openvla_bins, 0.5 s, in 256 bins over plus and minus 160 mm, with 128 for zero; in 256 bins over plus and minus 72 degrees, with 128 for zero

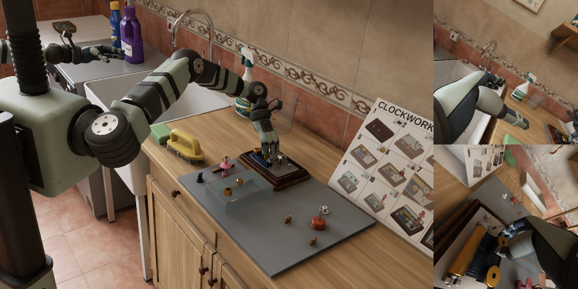R 162 37 1300, -1 86 51, 33 48 -81, 17, tips 12 24 104, 20 52 105, 5 55 105, -9 36 47. L -355 -307 1462, 93 32 -19, -33 47 -82, 81, tips 13 10 103, 18 -89 104, 3 -89 105, -11 -90 102. Base. Camera 761, 3 -86 -51

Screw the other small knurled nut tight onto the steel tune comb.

128 128 128 128 128 128 94 128 114 130 129 140 130 128 140 130 128 128 129 128 128 128 128 128 128 255 128 128 128 128 128 128 128 128 128 128 128 128 128 128 128
